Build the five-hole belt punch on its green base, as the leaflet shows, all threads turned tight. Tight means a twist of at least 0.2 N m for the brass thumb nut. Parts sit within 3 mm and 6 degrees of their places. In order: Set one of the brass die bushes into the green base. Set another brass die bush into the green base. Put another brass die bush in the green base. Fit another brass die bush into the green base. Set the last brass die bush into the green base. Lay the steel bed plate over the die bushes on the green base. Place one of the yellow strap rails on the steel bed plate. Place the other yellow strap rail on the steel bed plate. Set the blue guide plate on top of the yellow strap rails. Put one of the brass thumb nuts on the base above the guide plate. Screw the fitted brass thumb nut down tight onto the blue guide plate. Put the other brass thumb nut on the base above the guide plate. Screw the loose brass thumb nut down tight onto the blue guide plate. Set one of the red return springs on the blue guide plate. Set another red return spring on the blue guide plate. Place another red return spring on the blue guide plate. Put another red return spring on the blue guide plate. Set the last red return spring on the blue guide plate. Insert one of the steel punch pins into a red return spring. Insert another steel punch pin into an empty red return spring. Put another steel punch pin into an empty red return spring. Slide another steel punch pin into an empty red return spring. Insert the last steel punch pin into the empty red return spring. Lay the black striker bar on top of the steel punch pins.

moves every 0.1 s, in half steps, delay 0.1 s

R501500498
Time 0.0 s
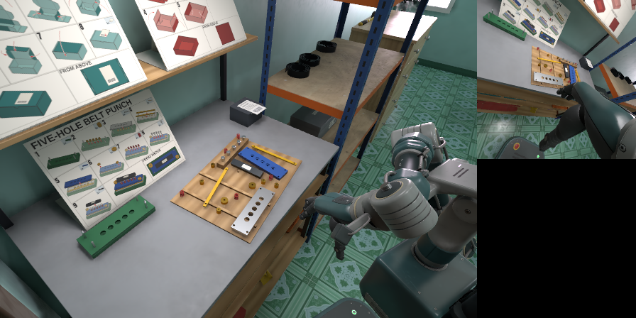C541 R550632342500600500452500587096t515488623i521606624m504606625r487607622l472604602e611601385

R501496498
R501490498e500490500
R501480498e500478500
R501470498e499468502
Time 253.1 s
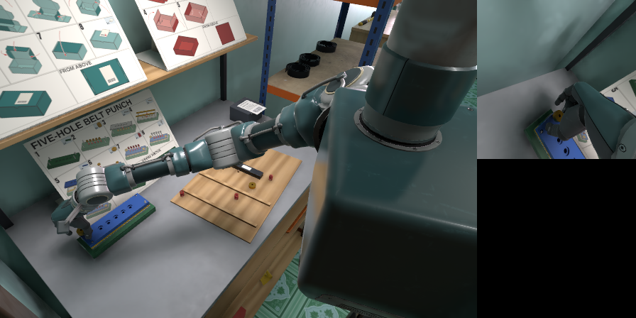C541 R395668361500600499401500514026t515518624i515575625m506543574r490540566l479539560e496609387

R500498497502472501500
R501498496500472500500
R502498497500472500500
R504500498500472500500
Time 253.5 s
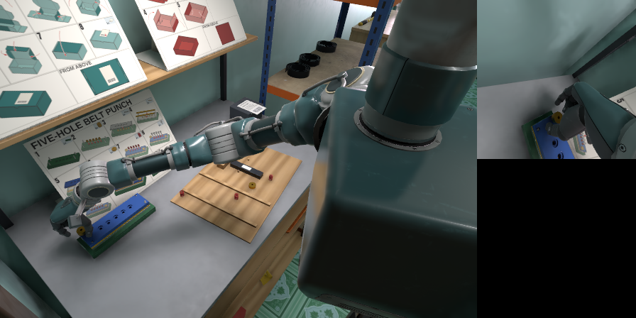C541 R395668361500600500400500497026t515518624i515575625m506543574r490540566l479539560e496607389

R501498498499472502500
R501498496499472502500
R502498497500472500500
R502500497500472500500
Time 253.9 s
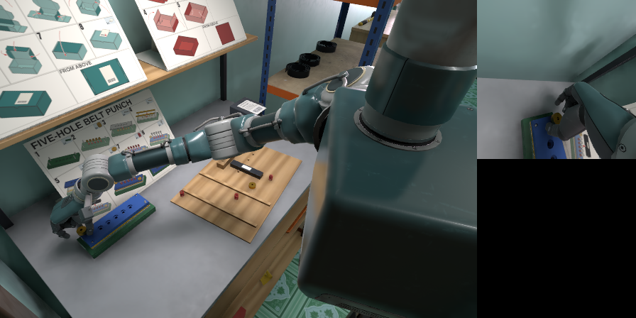C541 R395668361500600499403500474026t515518624i515575625m506543574r490540566l479539560e496605391

R501498498502474501500
R502498497502484501500
R502498497
hold
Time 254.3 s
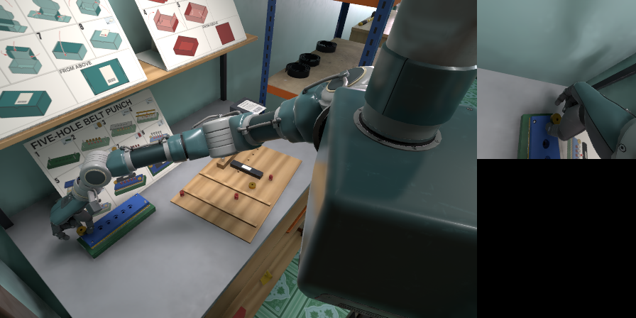C541 R395668361500600500408499460026t515518624i515575625m506543574r490540566l479539560e495604391

hold
Rt500505500i500495500
hold
Rt500505500i500495500
Rt500504500i500495500
Rt500504500i500495500
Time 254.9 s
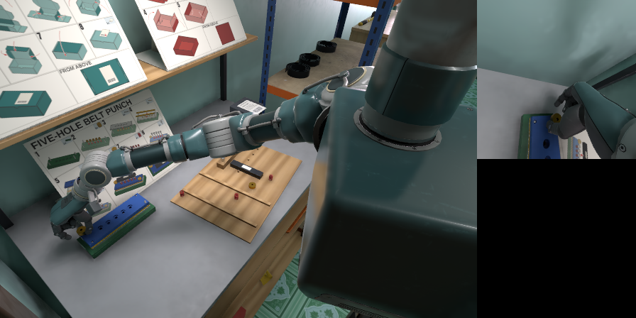C541 R395668361500600500408500460019t515523624i515571625m507543574r490540566l479539560e495604391

Rt500504500i500495500
Rt500499500i500495500
Rt500499500i501494500
Ri501494500
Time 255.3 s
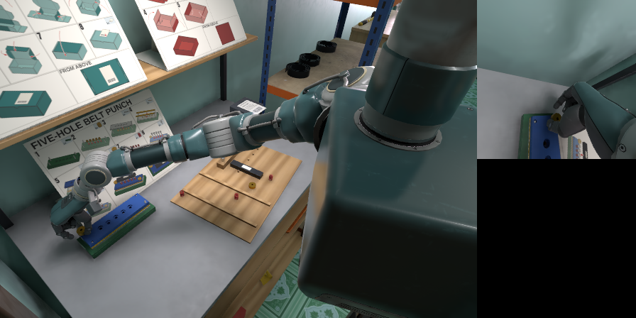C541 R395668361500600500408500460014t515525625i515565626m507543574r490540566l479539560e495604391

Ri501494500
Ri500494500
Ri500494500
Ri501494500
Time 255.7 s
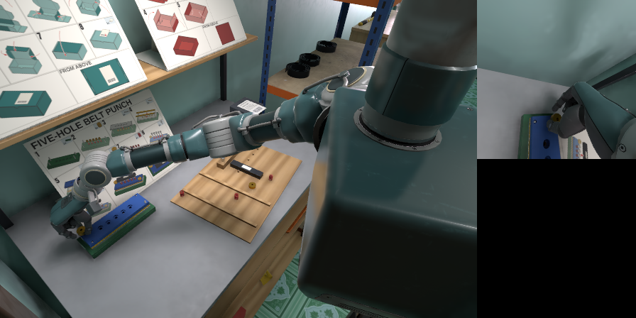C541 R395668361500600500408500460012t515524625i516557626m507543574r490540566l479539560e494604391

Rt500506499i501496499
Rt501517496i502487494m500500498r500500498l500500498
Rt502528491i504477488m500500497r500500497l501500497
R501498498500500500500t503531489i505476487m500500497r500500497
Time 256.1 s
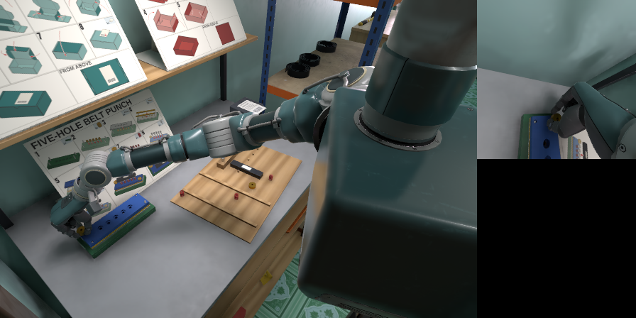C541 R395668361500600500408500460005t515526624i517549624m507543574r490540566l478539559e495604391

Rt501527489i504480488m500500497r500500497l501501497
Ri504480488m500500497r500500497
R500498500t498499501i499508503m500500504r500500503l500500503
Rt498503501i498509504
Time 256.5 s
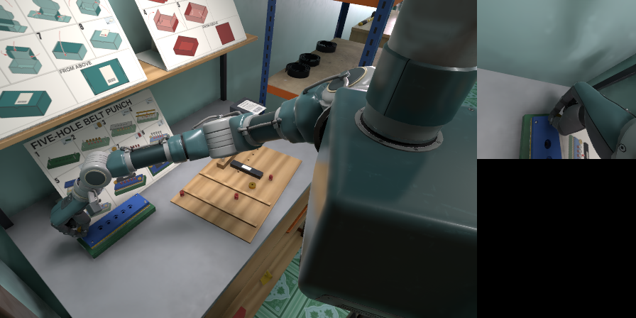C541 R395668361500600499408500460000t517535623i518542621m507543569r490540562l479540555e495604391

R500498500t498504501
R501498498t497505500
Rt497506500
R501498498t497507500
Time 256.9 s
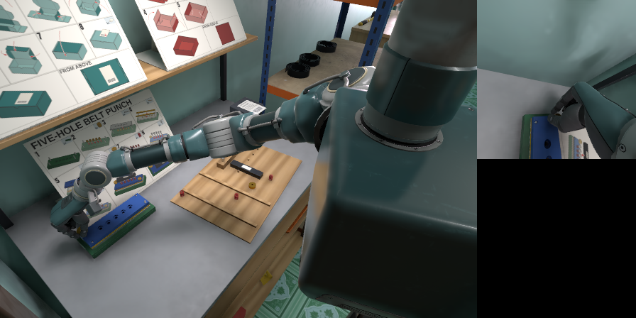C541 R395668361500600499408500460000t517535625i517551625m507543574r490540566l479539559e495604391

R501498498t498507499
Rt499515494i502487495m500500499r500500499l500500499
Rt501526488i505476488m500500497r500500497l500500497
Rt502533482i507469482
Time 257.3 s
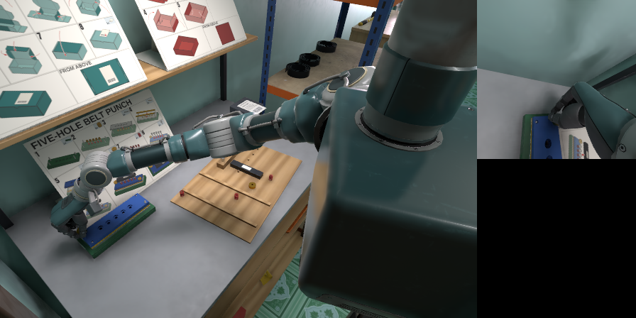C541 R396668360500600499408500460000t517539625i517550625m507543574r490540566l479539559e495604391

Rt502533484m500500497r500500498
Rt501527487i505476487l501500499
Rt499507495i501497497m500500501r500500501l501500501
Rt497485500i498519501m500500503r500500502l500500502
Rt497478501i498523502m500500504r500500502
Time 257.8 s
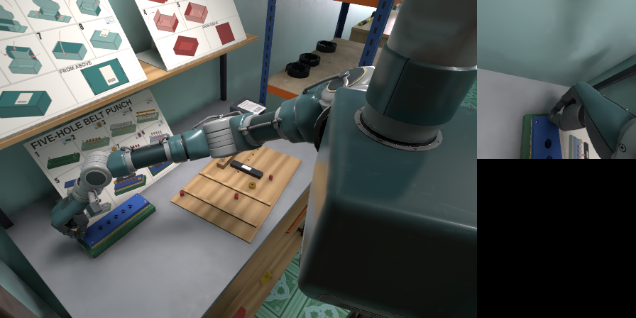C541 R395668360500600499408500460000t518539624i517550624m507543571r490540563l479539557e495604391

Rt497478501i498523501r500500502l500500502
Rt498485500
Rt500496499
Rt500501500l500500501
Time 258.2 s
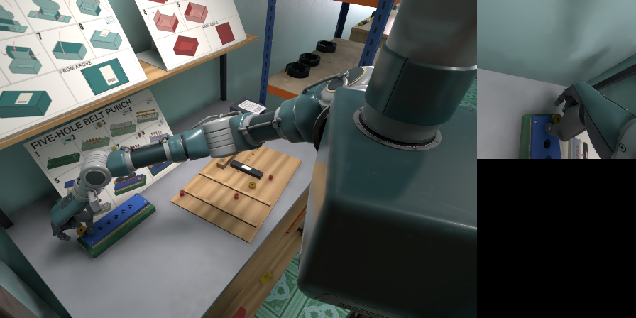C541 R395668361500600500408500460028t515516624i515574625m507543574r490540566l479539559e495604391

hold
hold
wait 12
R501498498500514500500
R501498498500526500500
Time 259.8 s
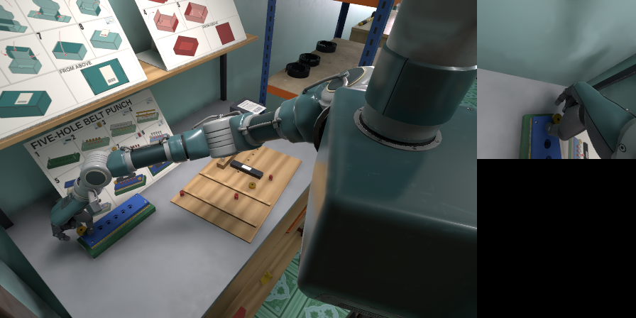C541 R395668361500600500408500461026t515518625i515575625m507543574r490540566l478539560e495604391

R502498497500532500500
R502498497500532500500
R502500497500532500500
R501500498500532500500
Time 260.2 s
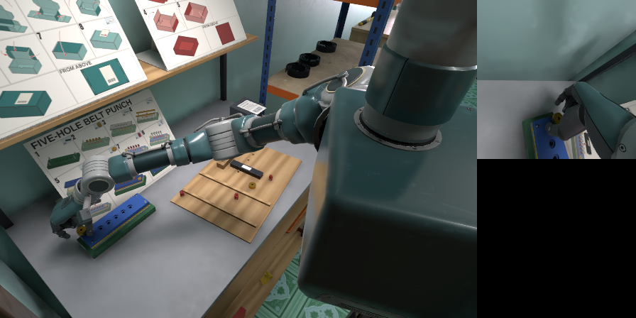C541 R395668361500600499401500483026t515518625i515575625m507543574r490540566l478539560e496606391

R501498498500532500500
R501498498500530500500
R502500497500530500500
R502500497500532500500
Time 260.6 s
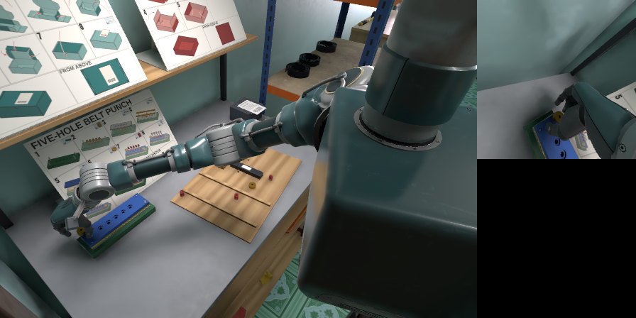C541 R395668361500600499400500503026t515518625i515575625m507543574r490540566l478539560e497608389

R502498497500532500500
R501498498501530498500
R501500498501518498500
R501500498502506501500
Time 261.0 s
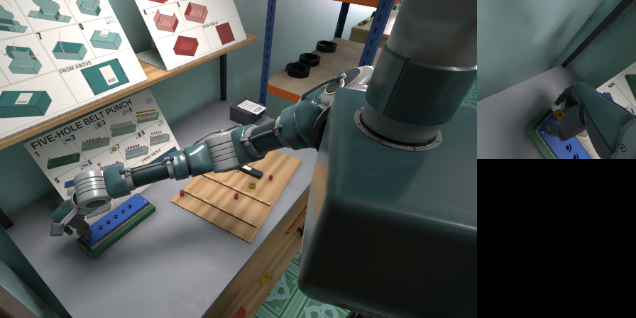C541 R395668361500600499404500528026t515518625i515575625m507543574r490540566l478539560e496610385

hold
hold
Rt500503500i500498500
Rt500506500i500495500
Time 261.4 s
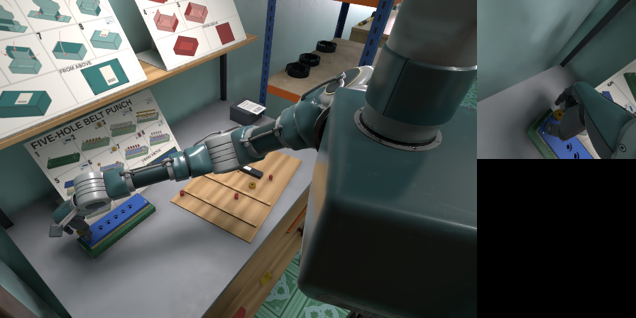C541 R395668361500600500404500529026t515518625i515575625m507543574r490540566l478539560e496611384

hold
R502498497t500505500i500495500
Rt500505500i500495500
Rt500505500i500495500
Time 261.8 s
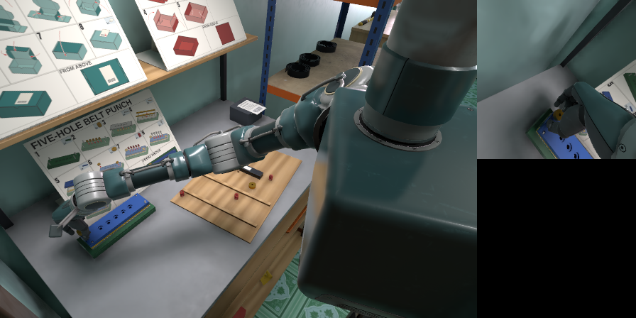C541 R395668361500600500404500528017t515525625i515570625m507543574r490540566l478539560e496611384

Rt500505500i500495500
Rt500505500i500495500
Rt500505500i500495500
Rt500505500i501495500
